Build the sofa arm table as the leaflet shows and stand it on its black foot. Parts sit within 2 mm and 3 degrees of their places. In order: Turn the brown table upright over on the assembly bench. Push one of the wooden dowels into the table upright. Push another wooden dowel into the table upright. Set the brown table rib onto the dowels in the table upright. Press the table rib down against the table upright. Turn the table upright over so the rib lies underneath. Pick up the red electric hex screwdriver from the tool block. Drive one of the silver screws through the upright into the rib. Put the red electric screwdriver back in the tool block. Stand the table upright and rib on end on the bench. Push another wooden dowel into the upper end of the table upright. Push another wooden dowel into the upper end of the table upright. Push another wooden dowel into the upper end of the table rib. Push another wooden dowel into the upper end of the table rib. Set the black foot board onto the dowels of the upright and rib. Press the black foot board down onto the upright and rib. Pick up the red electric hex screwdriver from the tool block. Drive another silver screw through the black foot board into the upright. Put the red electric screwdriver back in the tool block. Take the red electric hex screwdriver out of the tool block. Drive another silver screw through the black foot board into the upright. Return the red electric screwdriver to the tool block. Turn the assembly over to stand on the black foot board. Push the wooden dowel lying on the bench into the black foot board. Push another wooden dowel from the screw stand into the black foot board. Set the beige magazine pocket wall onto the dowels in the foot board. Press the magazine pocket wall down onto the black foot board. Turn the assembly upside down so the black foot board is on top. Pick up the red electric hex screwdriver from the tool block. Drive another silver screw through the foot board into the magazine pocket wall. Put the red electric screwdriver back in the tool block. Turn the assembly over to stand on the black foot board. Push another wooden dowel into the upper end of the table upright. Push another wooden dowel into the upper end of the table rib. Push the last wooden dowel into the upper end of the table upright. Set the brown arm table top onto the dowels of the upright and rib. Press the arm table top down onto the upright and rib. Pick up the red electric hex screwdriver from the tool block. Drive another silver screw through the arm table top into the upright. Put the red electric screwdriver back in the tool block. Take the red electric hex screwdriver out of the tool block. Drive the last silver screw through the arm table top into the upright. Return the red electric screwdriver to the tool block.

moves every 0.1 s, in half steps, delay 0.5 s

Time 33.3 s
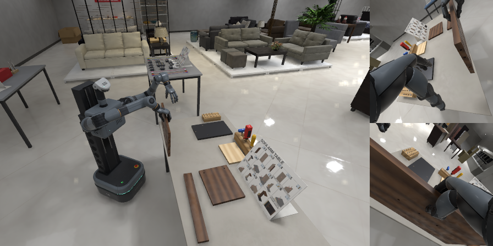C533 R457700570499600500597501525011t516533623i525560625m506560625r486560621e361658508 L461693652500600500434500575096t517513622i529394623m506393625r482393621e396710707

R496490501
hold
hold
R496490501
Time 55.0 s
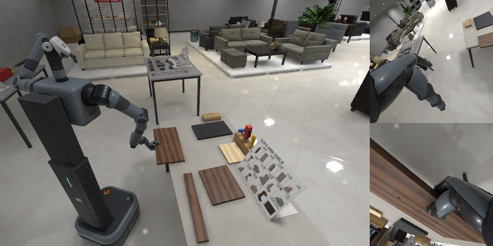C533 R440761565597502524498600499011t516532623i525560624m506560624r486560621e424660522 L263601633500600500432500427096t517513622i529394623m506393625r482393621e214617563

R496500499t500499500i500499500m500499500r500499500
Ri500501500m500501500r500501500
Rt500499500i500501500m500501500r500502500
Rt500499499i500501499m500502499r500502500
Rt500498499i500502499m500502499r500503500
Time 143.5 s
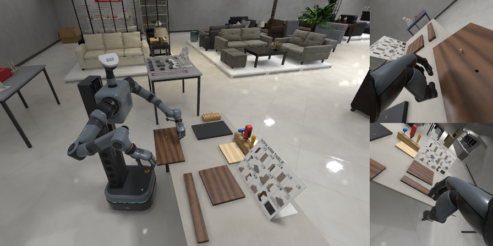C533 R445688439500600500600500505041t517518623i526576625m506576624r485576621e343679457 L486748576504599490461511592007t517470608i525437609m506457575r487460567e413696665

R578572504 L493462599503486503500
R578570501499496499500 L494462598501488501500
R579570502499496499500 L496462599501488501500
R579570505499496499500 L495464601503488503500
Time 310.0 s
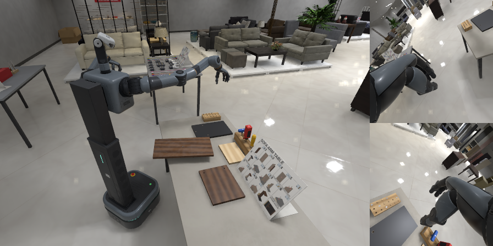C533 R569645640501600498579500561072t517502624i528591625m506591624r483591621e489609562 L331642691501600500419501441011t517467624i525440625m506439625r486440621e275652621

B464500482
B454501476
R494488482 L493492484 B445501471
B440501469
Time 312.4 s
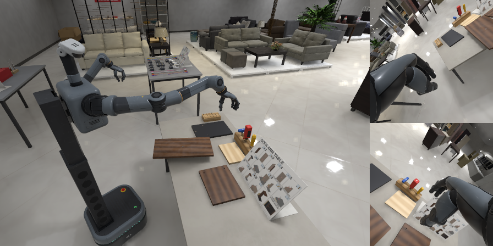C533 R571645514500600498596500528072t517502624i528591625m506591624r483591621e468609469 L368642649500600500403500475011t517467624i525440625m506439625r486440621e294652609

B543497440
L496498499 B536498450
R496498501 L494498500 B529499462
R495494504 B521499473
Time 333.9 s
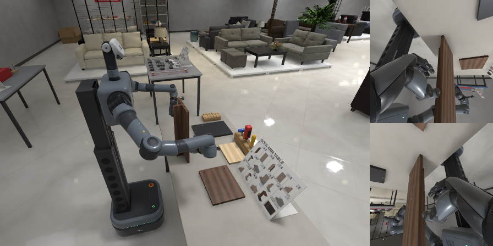C533 R509690496468489594456590496045t517516624i526578624m506578624r485578621e459637416 L482690593538490408537410525045t517484623i526422624m506422625r485422621e383654637

R510454480505482454500 L501456525527516461500
R512454480504480452500 L501454523529516461500
R510454482502480453500 L503456523530518463500
R510454482502480453500 L501456523532520466500
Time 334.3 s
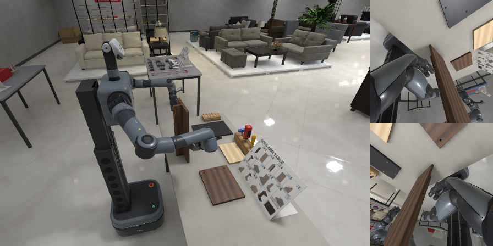C533 R511681492455495589488599499045t517516624i526578624m506578624r485578621e456631412 L482681598529496404509401507045t517484623i526422624m506422625r485422621e379649639

R510454482502478453500 L501454523532520466500
R510454482500478453500 L501456523532522466500
R508452481500478453500 L501456523532522466500
R508452483499476455500 L502458521531524468500
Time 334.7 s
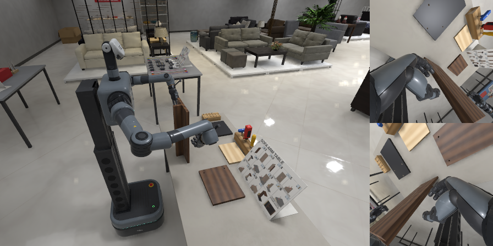C533 R513672487444511582525597504045t517516624i526578624m506578624r485578621e453624408 L482671603517510402478403486045t517484623i526422624m506422625r485422621e376645641

R508452483497474454500 L500456520531526468500
R506454483495474456500 L500456518531526470500
R508452483494474458500 L502458519532526472500
R508452483492472458500 L502458519532530474500
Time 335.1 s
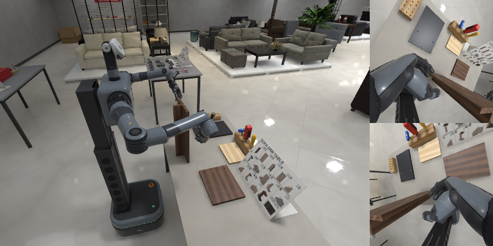C533 R515663483438532572556582512045t517516624i526578624m506578624r485578621e450617405 L482662608507532405451418469045t517484623i526422624m506422625r485422621e375640643

R508454483491472457500 L500458518530532474500
R506454483488472459500e484454501 L501458516530532476500
R503454484486470460500 L501460516532532476500
R503454484486470460500 L501460516533534478500
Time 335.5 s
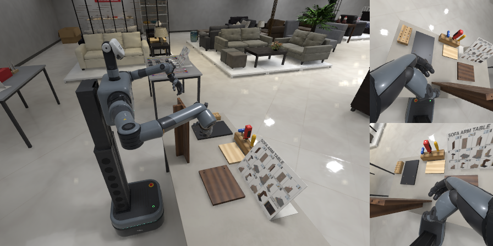C533 R517653478440555559577559524045t517516624i526578624m506578624r485578621e446610403 L482654613499553415427442464045t517484623i526422624m506422625r485422621e374637644

R503456484485470462500 L499462516533536480500
R505456485483470462500 L501462516530536482500
R505456485481470461500 L501462515530536482500
R503458484481470463500 L499462514532536482500
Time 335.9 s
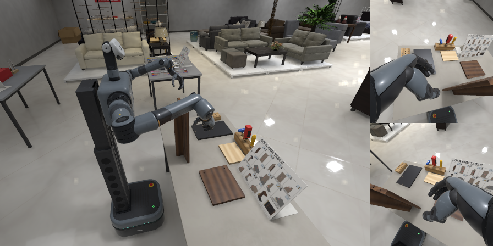C533 R519644474450576541586535538045t517516624i526578624m506578624r485578621e442602402 L482645617493573432410466472045t517484623i526422624m506422625r485422621e376634645

R501456486481470461500 L499462516532536482500
R501456486481470461500 L497464516532536484500
R501460484483472464500 L497466514532536484500
R500478488488482479500 L499464514532536484500
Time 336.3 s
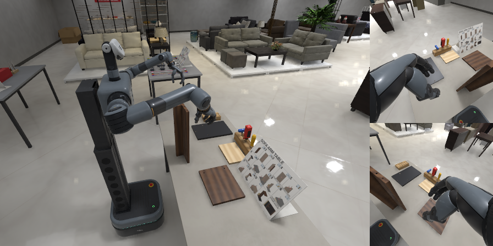C533 R521634469471594519581513557045t517516624i526578624m506578624r485578621e436588404 L481636622490590458401486495045t517484623i526422624m506422625r485422621e380629647

R501492494495494493500 L500466512532534484500
L501480506519520490500
hold
L500500502500502500500
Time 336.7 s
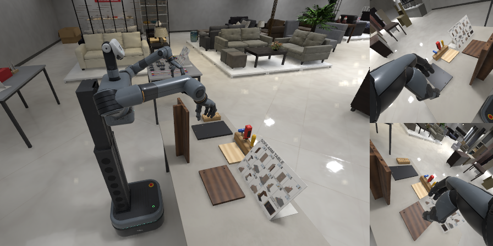C533 R522626466494600504569502572045t517516624i526578624m506578624r485578621e429575409 L481629626493598481402496517045t517484623i526422624m506422625r485422621e382625648

hold
hold
hold
L500500498 B501500494
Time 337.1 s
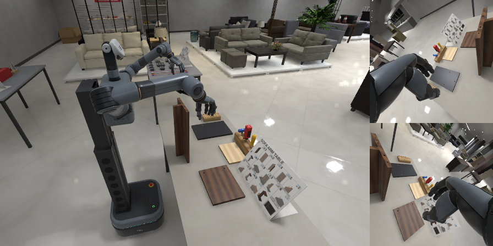C533 R522624464500600500565500576045t517516624i526578624m506578624r485578621e427573410 L481624629501600500407501536045t517484623i526422624m506422625r485422621e384623648

B504500484
B507500472
R503502496 B510500461
L505502497 B512499451
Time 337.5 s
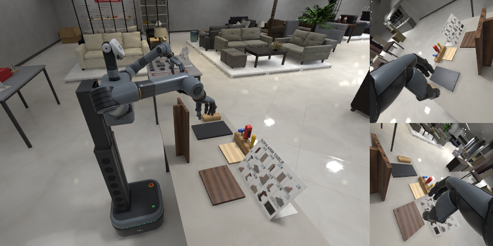C533 R522624465500600500566500575045t517516624i526578624m506578624r485578621e427573410 L481624629500600500407500536045t517484623i526422624m506422625r485422621e384623648

R503502496 L505500495 B514499443
B516499437
R498500498 B517499432
B519499426
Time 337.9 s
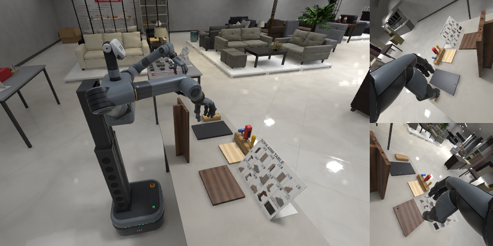C533 R521624458500600500570500572045t517516624i526578624m506578624r485578621e424573408 L489624624501600500409501541045t517484623i526422624m506422625r485422621e391623649

B519499423
L502500498 B520498422
B520498422
R497500497 B519498424
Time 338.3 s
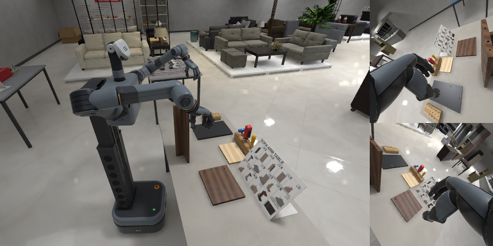C533 R513624431500600500583500556045t517516624i526578624m506578624r485578621e406573403 L516624600500600500419500559045t517484623i526422624m506422625r485422621e427623645

R497500499 B518499429
B517499433
B515499440
B513499447
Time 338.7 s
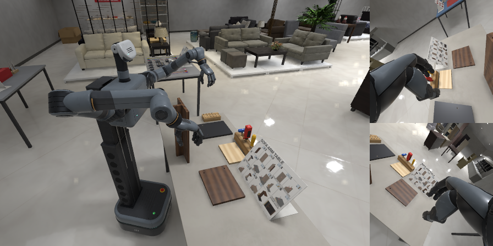C533 R500624407500600500593500537045t517516624i526578624m506578624r485578621e392573402 L538624571500600500434500575045t517484623i526422624m506422625r485422621e456623636

B511499457
L498500504 B509499466
R501498502 B506499478
R502498503 B503499489
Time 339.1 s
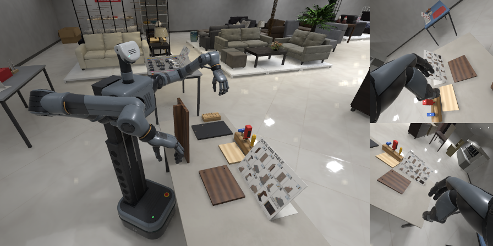C533 R481624385500600500599500516045t517516624i526578624m506578624r485578621e374573404 L554624537500600500451500587045t517484623i526422624m506422625r485422621e488623617

L499498506 B499499495
R501498504 B494500491
R498498504 B487500480
B480500467
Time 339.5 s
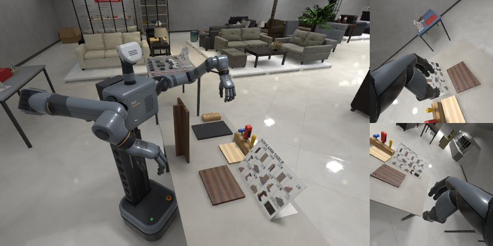C533 R467624374500600500600500503045t517516624i526578624m506578624r485578621e362573407 L560624516500600500463500593045t517484623i526422624m506422625r485422621e508623601

R490498500 L492496499 B474501456
R490498500 B468501446
R493498501 L494498500 B464502439
R497498503 B459502433
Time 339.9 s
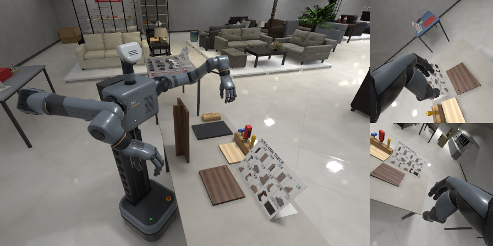C533 R463624374500600500600500501045t517516624i526578624m506578624r485578621e357573410 L558624514500600500465500594045t517484623i526422624m506422625r485422621e508623600

B455503427
R497498503 B452504423
L497498503 B450504419
B448504419
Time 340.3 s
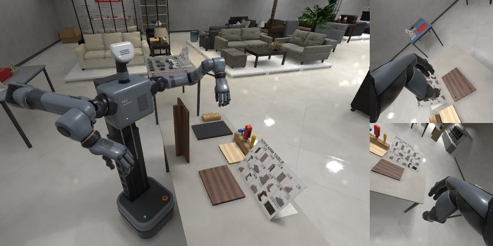C533 R430624376500600500599500486045t517516624i526578624m506578624r485578621e332573427 L545624500500600500479500598045t517484623i526422624m506422625r485422621e509623593

L499498502 B449504420
B449505420
B450505422
B453504429
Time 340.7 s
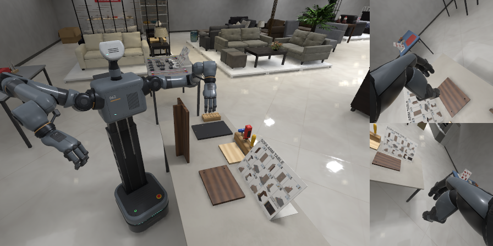C533 R389624386500600500594500467045t517516624i526578624m506578624r485578621e307573450 L526624485500600500499500600045t517484623i526422624m506422625r485422621e509623585

B457504436
R504500499 L504502501 B461503441
B466503449
B470502458
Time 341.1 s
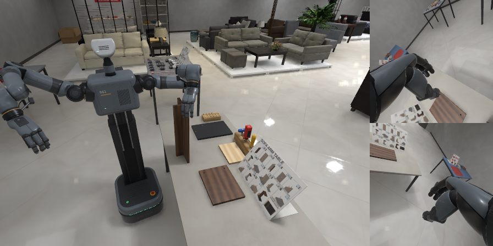C533 R335624414500600500582500443045t517516624i526578624m506578624r485578621e272573504 L495624471500600500526500596045t517484623i526422624m506422625r485422621e505623570

R504500497 L504502497 B476502467
R504500496 B483501477
L504502498 B490501486
R504502494
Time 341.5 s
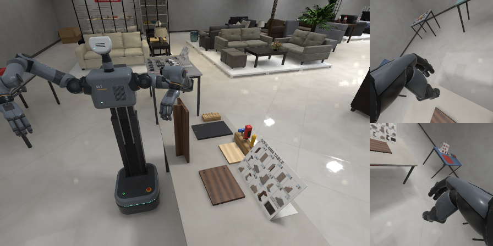C533 R305624441500600500570499428045t517516624i526578624m506578624r485578621e259573541 L472624468500600500544500590045t517484623i526422624m506422625r485422621e500623563

B500501502
B501501510
B500501519
B500501528
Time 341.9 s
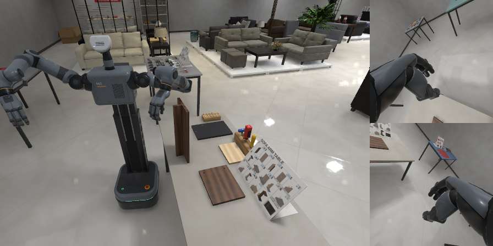C533 R294624455500600499564499423045t517516624i526578624m506578624r485578621e255573557 L462623469500600499551501586045t517484623i526422624m506422625r485422621e498623561

R502498504 L504498506 B500501536
R504498500 L504498504500498500500 B500501543
R504500497 B500501550
L502502498 B500501556
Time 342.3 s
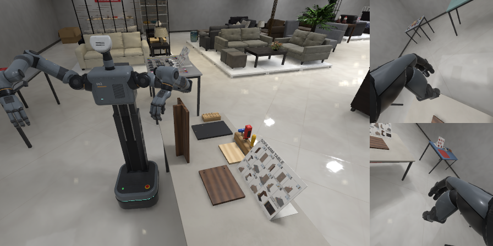C533 R297624452500600500566500424045t517516624i526578624m506578624r485578621e256573556 L465624470500600500549500587045t517484623i526422624m506422625r485422621e498623563

B500501562
B500501567
R501498502 B500501572
L501500503 B499501576
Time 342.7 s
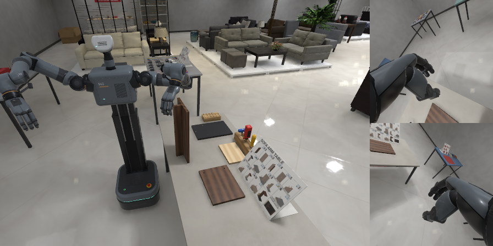C533 R313624445500600500574500433045t517516624i526578624m506578624r485578621e259573544 L478624483500600500538500593045t517484623i526422624m506422625r485422621e500623577

R502500501 B499501579
B499501581
B499501582
B499501582
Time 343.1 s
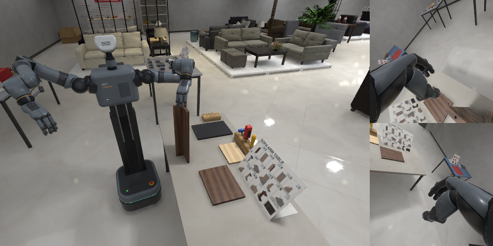C533 R341624436500600500585500448045t517516624i526578624m506578624r485578621e269573523 L495624505500600500519500598045t517484623i526422624m506422625r485422621e499623601

B500501582
B500501581
B499502578
B498502576
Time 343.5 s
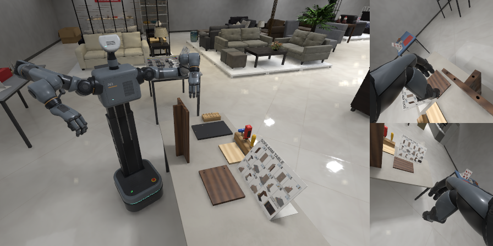C533 R377624434500600500595500470045t517516624i526578624m506578624r485578621e286574501 L511624538500600500495500600045t517484623i526422624m506422625r485422621e491623631

B499502572
B499502569
B499502564
B499502557
